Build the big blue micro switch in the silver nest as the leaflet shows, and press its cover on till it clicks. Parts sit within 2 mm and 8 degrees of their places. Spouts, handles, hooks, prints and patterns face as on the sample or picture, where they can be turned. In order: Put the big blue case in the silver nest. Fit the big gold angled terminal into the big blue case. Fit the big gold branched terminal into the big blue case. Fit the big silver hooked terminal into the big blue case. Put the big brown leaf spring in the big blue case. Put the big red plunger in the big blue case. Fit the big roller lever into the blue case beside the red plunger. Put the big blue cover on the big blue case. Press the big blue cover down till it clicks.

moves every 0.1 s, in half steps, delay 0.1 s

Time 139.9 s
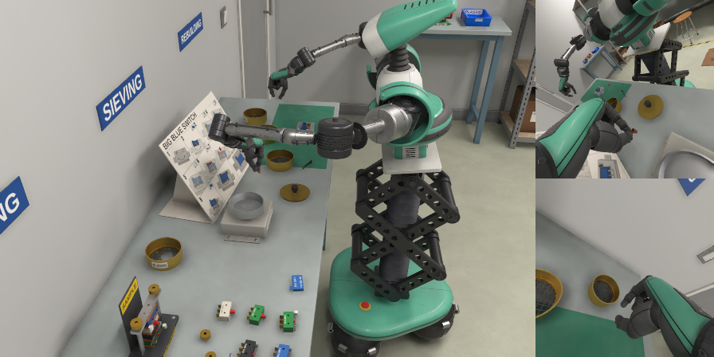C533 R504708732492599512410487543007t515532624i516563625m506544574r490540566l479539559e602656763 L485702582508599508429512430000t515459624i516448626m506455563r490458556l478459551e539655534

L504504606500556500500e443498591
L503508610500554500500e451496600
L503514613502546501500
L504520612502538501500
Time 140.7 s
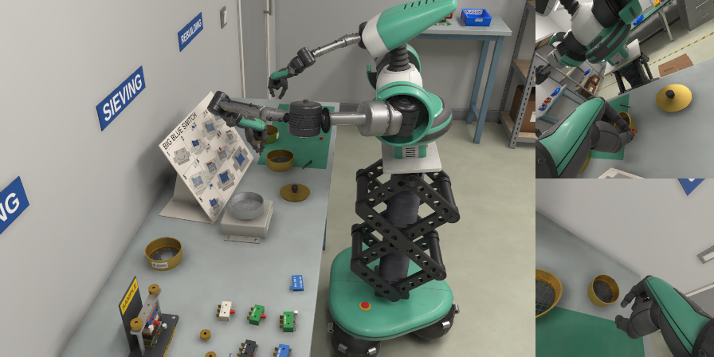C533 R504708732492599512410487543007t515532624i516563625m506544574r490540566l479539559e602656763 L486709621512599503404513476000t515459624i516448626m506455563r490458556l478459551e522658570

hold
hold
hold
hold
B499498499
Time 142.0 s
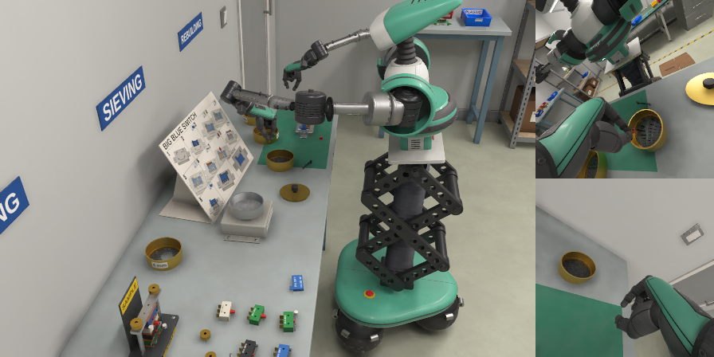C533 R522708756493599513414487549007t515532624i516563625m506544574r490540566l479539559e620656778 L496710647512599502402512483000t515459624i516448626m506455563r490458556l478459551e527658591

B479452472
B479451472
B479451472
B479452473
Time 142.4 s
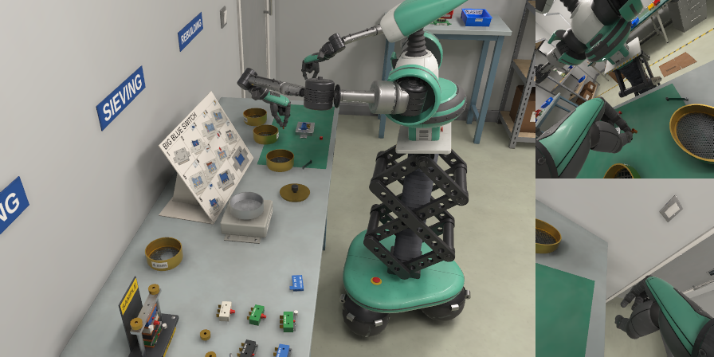C533 R545708782494599513418487556007t515532624i516563625m506544574r490540566l479539559e643656795 L510709675512599501401512491000t515459624i516448626m506455563r490458556l478459551e536658616

B481454474
B483458477
B484463479
B486468482
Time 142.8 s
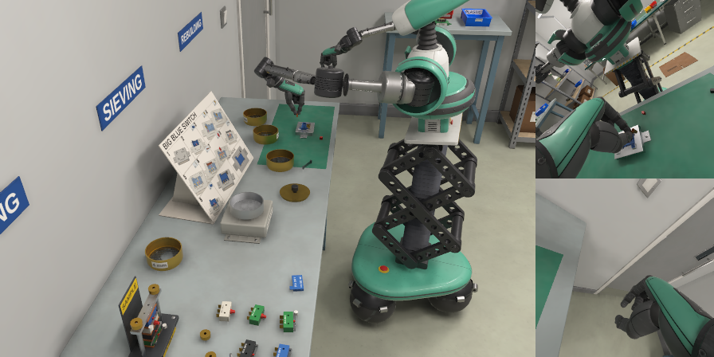C533 R567708804495599514422487562007t515532624i516563625m506544574r490540566l479539559e667656810 L524709699512599500401512498000t515459624i516448626m506455563r490458556l478459551e546658639

B489474485
B493481489
B495488493
hold
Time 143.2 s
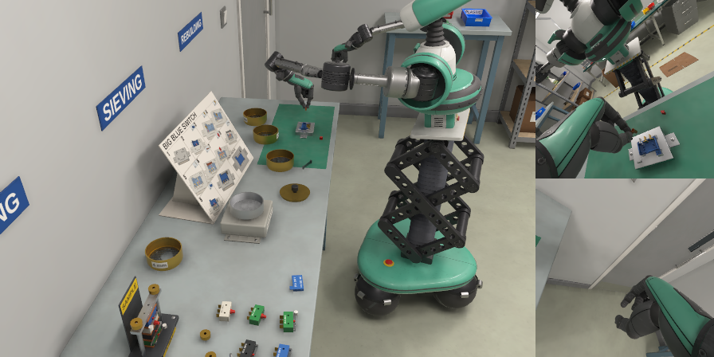C533 R580708815495599514425487565007t515532624i516563625m506544574r490540566l479539559e681656818 L533709712512599500401512502000t515459624i516448626m506455563r490458556l478459551e553658653

hold
hold
hold
hold
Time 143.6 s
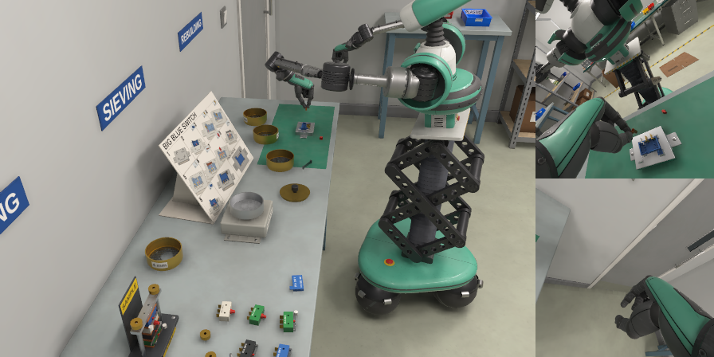C533 R580708814496599514425487565007t515532624i516563625m506544574r490540566l479539559e683656819 L533710712512599500401512502000t515459624i516448626m506455563r490458556l478459551e554658654

R501500498 L502500501
R491506477504498501500 L498510499
R479512451510496503500 L497526495500502500500
R464522422518496507500 L495548493
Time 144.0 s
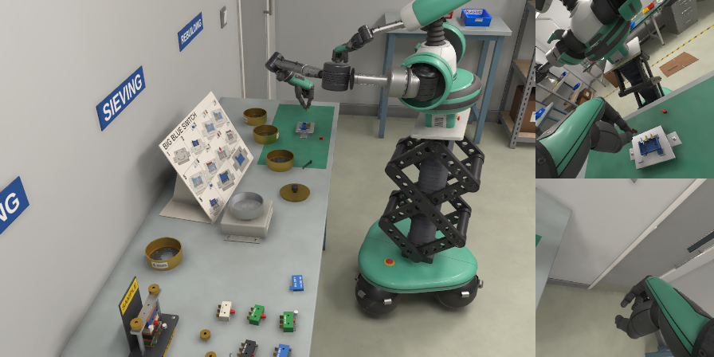C533 R579709812495599516424486564007t515532624i516563625m506544574r490540566l479539559e681655819 L533711712512599500401512502000t515459624i516448626m506455563r490458556l478459551e554659654

R454528400522494508500e392470494 L495562496
R450532389523494510500e364470481 L497556497t503492498r499499500l500499500
R450530386525494511500e353478466 L498542499
R452532387524494512500e353496450 L498522499
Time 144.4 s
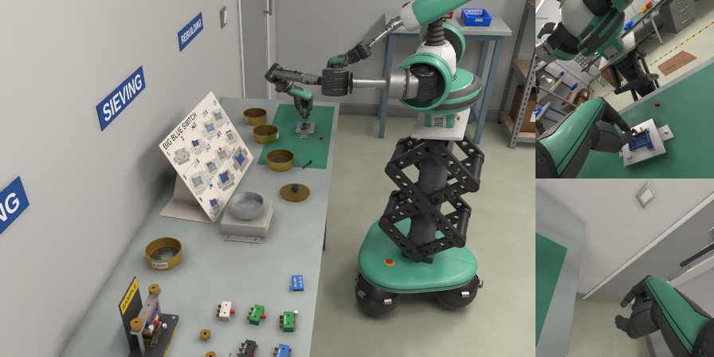C533 R569715792488594531423471558007t515532624i516563625m506544574r490540566l479539559e660650817 L532722711513599500401513503000t516459624i516448626m506455563r490458556l478458551e554664655

R452532387522492511500e354510433 L500508500
R452530387522492511500e363518420 L500496500
R453532386525492511500e371528405
R453534386524492512500e386538397
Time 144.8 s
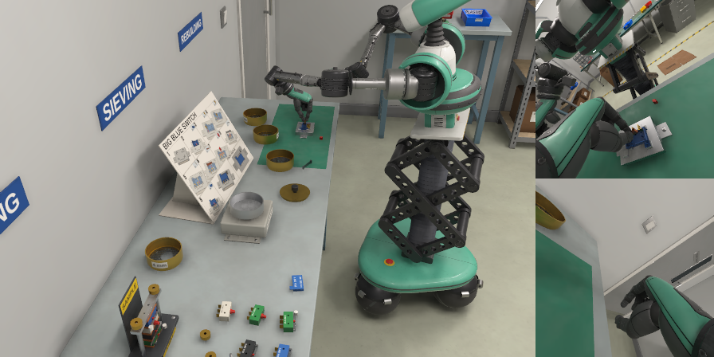C533 R559721770479586546424456548007t515532624i516563625m506544574r490540566l479539559e630651805 L532724712512599500401512503000t516459625i516448626m506455563r489457556l478458551e554665656

R455532390522494511500e405542395
R463524411518494510500e432536407
R474518435512496508500
R486508467506496505500
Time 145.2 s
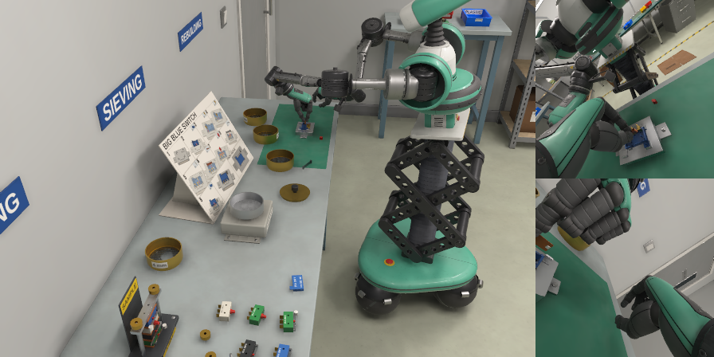C533 R550727750471577557426444537007t515532624i516563625m506544574r490540566l479539559e610659784 L532724711512599500401512503000t516459625i516448626m506455563r489457556l478458551e554665656

R496502489502498501500
hold
hold
L497504500499504502500t501491497
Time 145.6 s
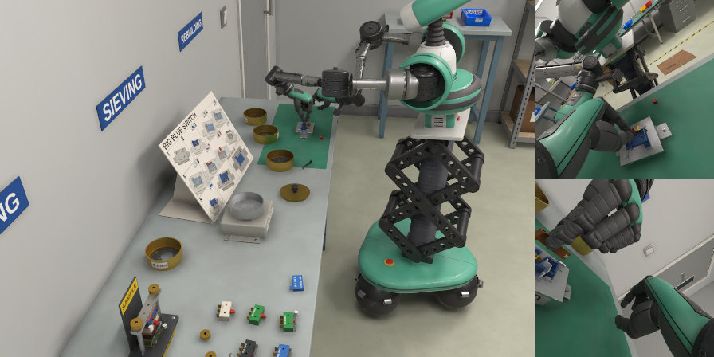C533 R548728747469576558426443535007t515532624i516563625m506544574r490540566l479539559e607661779 L532724712512599500401512503000t516459625i516448626m506455563r489457556l478458551e554665656

L494508500500508503500
L497510500
L500508500
L500506500
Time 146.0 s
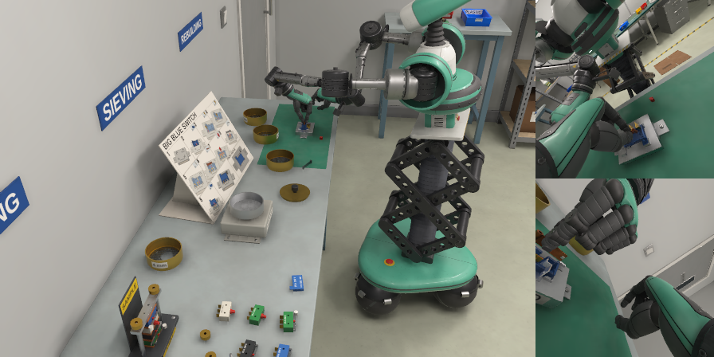C533 R548728747469576558426443535007t515532624i516563625m506544574r490540566l479539559e607661779 L531726711511599499401511507000t516459625i516448626m506455563r489457556l478458551e554666657

hold
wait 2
L500500500
L500502500
L498504499498502499500
